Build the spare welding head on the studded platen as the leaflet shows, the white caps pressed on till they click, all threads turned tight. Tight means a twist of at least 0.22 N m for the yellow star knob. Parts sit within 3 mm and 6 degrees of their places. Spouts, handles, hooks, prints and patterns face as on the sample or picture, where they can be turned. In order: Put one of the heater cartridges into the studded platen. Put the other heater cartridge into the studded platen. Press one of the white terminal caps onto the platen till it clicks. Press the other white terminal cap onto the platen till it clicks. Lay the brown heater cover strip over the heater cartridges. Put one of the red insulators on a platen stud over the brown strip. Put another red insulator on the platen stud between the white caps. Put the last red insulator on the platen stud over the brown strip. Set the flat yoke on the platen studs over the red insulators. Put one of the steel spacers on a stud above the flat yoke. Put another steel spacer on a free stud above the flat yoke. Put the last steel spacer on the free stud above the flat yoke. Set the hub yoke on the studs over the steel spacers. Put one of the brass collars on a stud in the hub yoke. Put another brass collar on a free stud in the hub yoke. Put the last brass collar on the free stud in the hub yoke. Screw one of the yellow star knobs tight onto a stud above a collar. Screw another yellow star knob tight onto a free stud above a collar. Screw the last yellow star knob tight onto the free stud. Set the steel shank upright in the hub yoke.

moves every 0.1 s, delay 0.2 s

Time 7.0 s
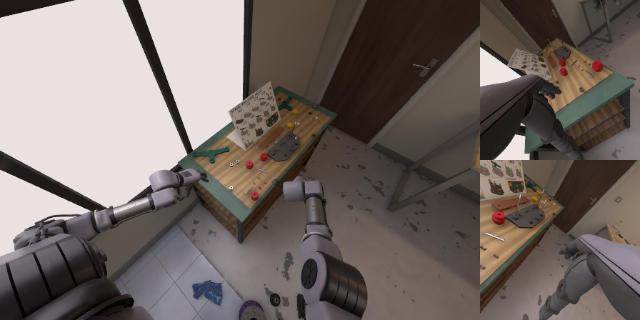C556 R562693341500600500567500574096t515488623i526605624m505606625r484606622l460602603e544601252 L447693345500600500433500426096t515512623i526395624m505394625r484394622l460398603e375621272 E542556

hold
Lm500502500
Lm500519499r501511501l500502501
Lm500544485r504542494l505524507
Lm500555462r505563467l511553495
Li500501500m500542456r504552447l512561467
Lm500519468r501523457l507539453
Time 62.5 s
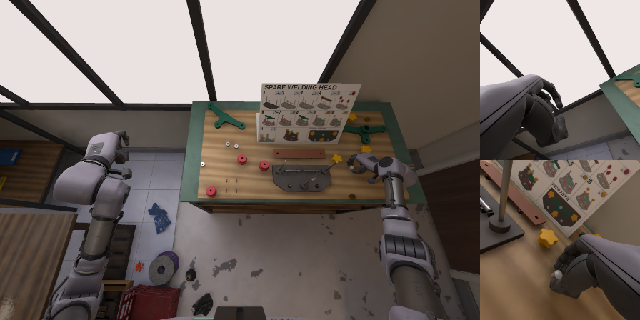C568 R641705322500600500475499597018t515530624i522564625m505564625r489540566l473538559e610629235 L409634313493594533519534408004t515468608i522440609m505456574r489460566l473462559e401637205 E500569

Rt500505500i500495500m500495500
Rt499500500m500495500
Rt500502499i500499500m500499499
Rt500508497i500498499m500497498r500500499
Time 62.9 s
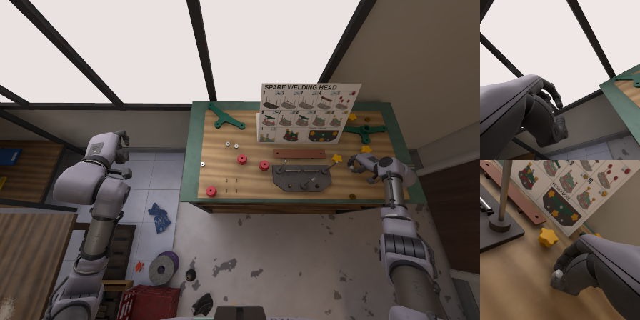C568 R641705322500600501475499597012t515532625i522560626m505559626r489540566l473538559e609629235 L409634313493594533519534408004t515468608i522440609m505456574r489460566l473462559e401637205 E500569

Rt501515495i500497498m500496497r500500497l500500497
Rt501516495i500494498m500493497
Rt501514496r500500497
R500499500t501512496i499493498r500500497l500500498
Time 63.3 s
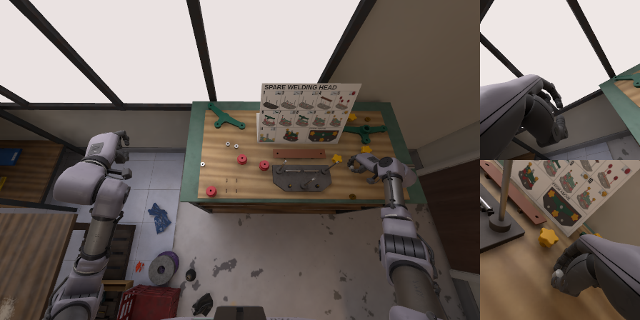C568 R641705322500600500475500597009t515535624i522560625m505559625r489540564l473538557e609629235 L409634313493594533519534408004t515468608i522440609m505456574r489460566l473462559e401637205 E500569

R499492500l500500498
R498483501r500500497l500500498
R494470504
R488460509500499500500r500501497l500501498
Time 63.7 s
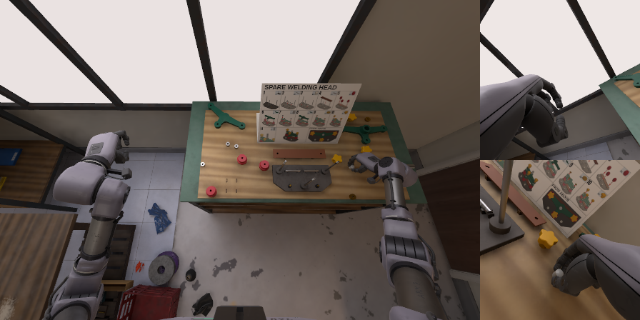C568 R641702322500600500475500597009t515535624i522560625m505559625r489540560l473538555e611629233 L409634313493594533519534408004t515468608i522440609m505456574r489460566l473462559e401637205 E500569

R478457513500497500500
R469457515500496500500
R461460513500496500500r500501498l500501498
R457463511500496500500
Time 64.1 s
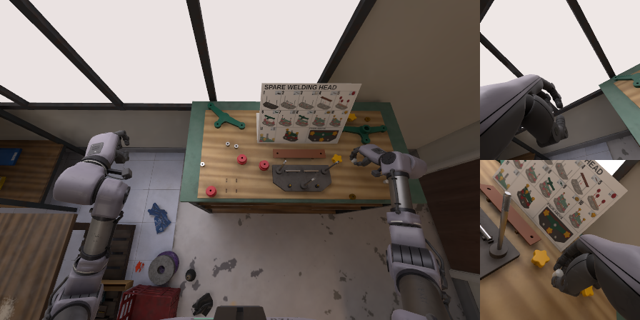C568 R633685326500600501472500596009t515535624i522560625m505559625r488541558l473539553e613629228 L408634313493594533519534408004t515468608i522440609m505456574r489460566l473462559e401637205 E500569

R453469506499496501500
R449471503500496501500
R448476496500496501500
R448480490500495500500
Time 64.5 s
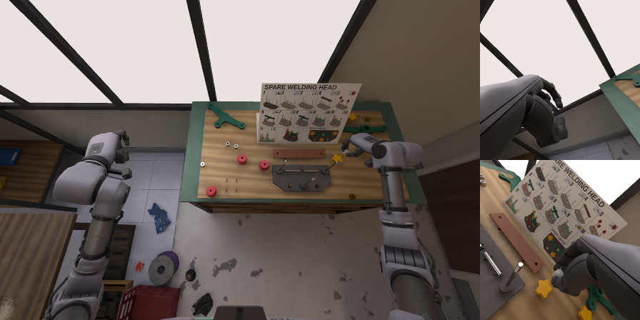C568 R614672329500600500466500594009t515535624i522560625m505559625r488542556l472539551e608632228 L409634313493594533519534408004t515468608i522440609m505456574r489460566l473462559e401637205 E500569

R448486485500495500500
R446490480500495501500
R449496474499496501500
R452501471499496500500
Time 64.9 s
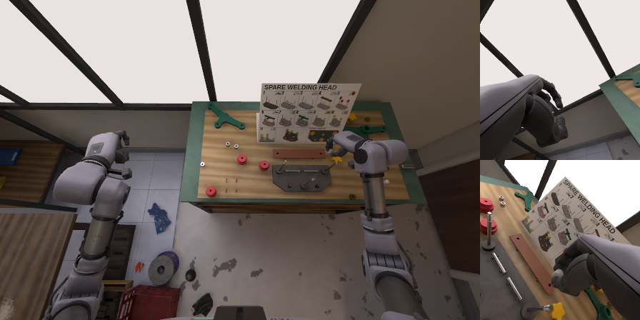C568 R592665323500600501460499592009t515535624i522560625m505559625r488542556l472539551e598639224 L408634313493594533519534408004t515468608i522440609m505456574r489460566l473462559e401637205 E500569

R453508468499495500500
R456515466500495501500
R462523465500496501500
R468531467500496500500
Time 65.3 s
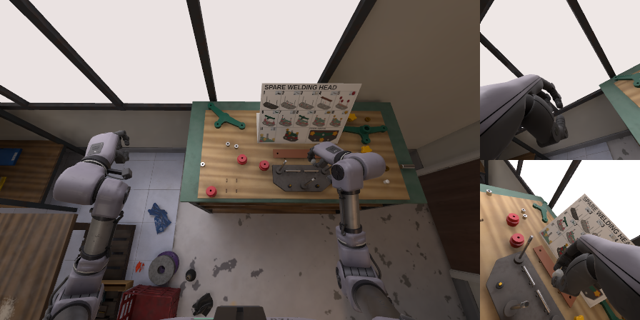C568 R573668311500600501455499589009t515535624i522560625m505559625r488542556l472539551e581648214 L408634313493594533519534408004t515468608i522440609m505456574r489460566l473462559e401637205 E500569

R476541473499496500500
R483548480
R491548489
R496541495
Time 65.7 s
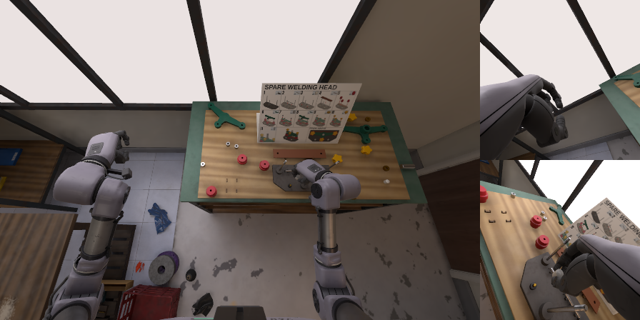C568 R563683299500600500451500587009t515535624i522560625m505559625r488542556l472539551e567650201 L408634313493594533519534408004t515468608i522440609m505456574r489460566l473462559e401637205 E500569

R500528499
R501516500
R500508500
hold
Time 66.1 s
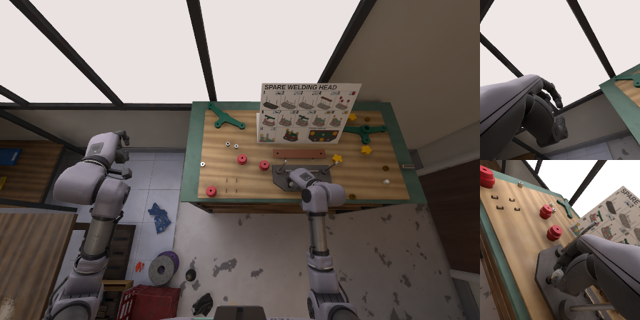C568 R562696298500600500451500587009t515535624i522560625m505559625r488542556l472539551e564650199 L409634313493594533519534408004t515468608i522440609m505456574r489460566l473462559e401637205 E500569

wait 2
R500500500
R501502499
R501504499
R501506499500499500500
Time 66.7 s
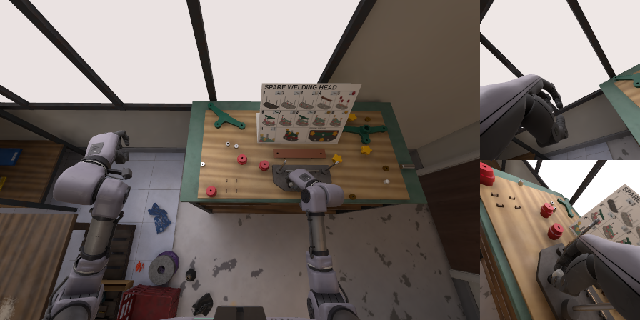C568 R562697298500600500451500587009t515535624i522560625m505559625r488542556l472539551e564650198 L408634313493594533519534408004t515468608i522440609m505456574r489460566l473462559e401637205 E500569

R500505500
R500505500
hold
Rt501511497i499492497r500501500l500501500
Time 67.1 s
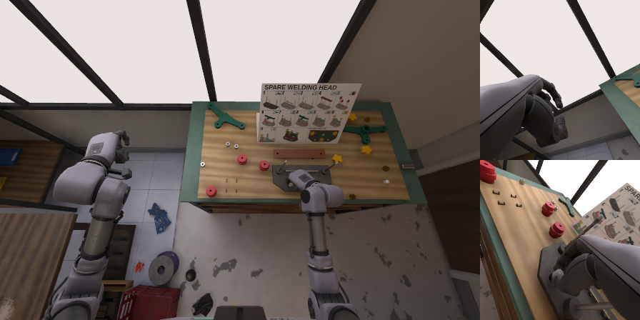C568 R562699298500600500450500587009t515535624i522560625m505559625r488542556l472539551e565650198 L409634313493594533519534408004t515468608i522440609m505456574r489460566l473462559e401637205 E500569

hold
hold
R500501500t502521492i499489495m500489494r500500501
R500502500t504533484i499483492m500483491
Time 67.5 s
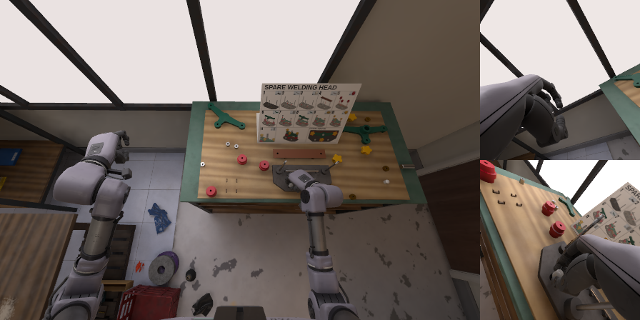C568 R562699298500600500450500587009t515534624i521559625m505558625r488543556l472540551e565650198 L408634313493594533519534408004t515468608i522440609m505456574r489460566l473462559e401637205 E500569

R500503500t505535483i499482492m500482491
R500503500r500500499
R500505499m500482490
R500507497
